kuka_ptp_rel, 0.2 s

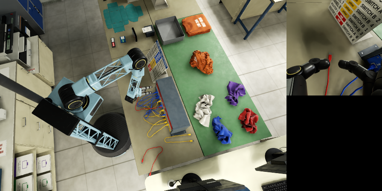R joints 30 81 -7 122 -35 -69 69, 536 -204 101, 71 10 -70, 27 -95 15, 20, tips 0 -23 158, 30 125 157, 0 20 160, -30 124 158. Torso joints 853. Camera -26 -639 1659, 30 22 -93, 48 -88 -5

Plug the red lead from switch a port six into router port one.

PTP_REL {A1 -0.39, A2 3.45, A3 0.03, A4 -4.49, A5 -0.91, A6 0.87, A7 0.46}
GRIP(19.9)
SET_torso({t1 3.3})
